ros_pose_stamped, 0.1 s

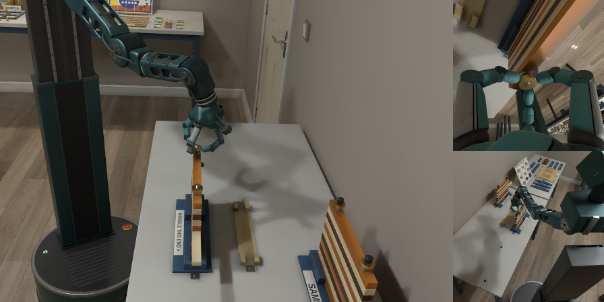R 602 195 228, -9 -24 -97, -34 -90 25, 31, tips 0 -25 136, 20 11 136, -20 11 136. Base. Camera 1570 -326 864, -73 47 -50, 52 85 6
pose: {position: {x: 0.6020, y: 0.1952, z: 0.2280}, orientation: {x: 0.975, y: -0.179, z: -0.022, w: 0.126}}
gripper: {position: 0.0306}
thumb: {thumb_x: 0.0000, thumb_y: -0.0252, thumb_z: 0.1357}
index: {index_x: 0.0198, index_y: 0.0114, index_z: 0.1361}
middle: {middle_x: -0.0198, middle_y: 0.0114, middle_z: 0.1358}
base: {forward: 0.0000, left: 0.0000, turn_left: 0.000}

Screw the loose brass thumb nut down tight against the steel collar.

pose: {position: {x: 0.6048, y: 0.1950, z: 0.2278}, orientation: {x: 0.990, y: 0.059, z: 0.008, w: 0.128}}
gripper: {position: 0.0336}
thumb: {thumb_x: 0.0000, thumb_y: -0.0254, thumb_z: 0.1355}
index: {index_x: 0.0217, index_y: 0.0128, index_z: 0.1365}
middle: {middle_x: -0.0216, middle_y: 0.0125, middle_z: 0.1362}
base: {forward: 0.0001, left: 0.0000, turn_left: 0.000}
